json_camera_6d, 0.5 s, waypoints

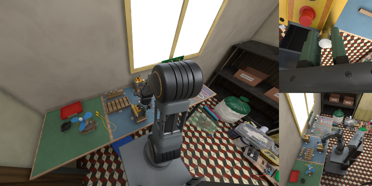R 41 124 709, 0 67 74, 57 -61 56, 20. Base. Camera 763, 0 -67 -75
{"arm": {"position": [0.041, 0.124, 0.709], "rotation": [-0.825, -0.417, 0.381, 0.565, -0.610, 0.556], "gripper": 0.020}, "base": [0.000, 0.000, 0.000]}

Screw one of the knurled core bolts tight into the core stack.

{"arm": {"position": [0.041, 0.124, 0.709], "rotation": [0.218, -0.721, 0.658, 0.976, 0.161, -0.147], "gripper": 0.017}, "base": [0.000, 0.000, 0.000]}
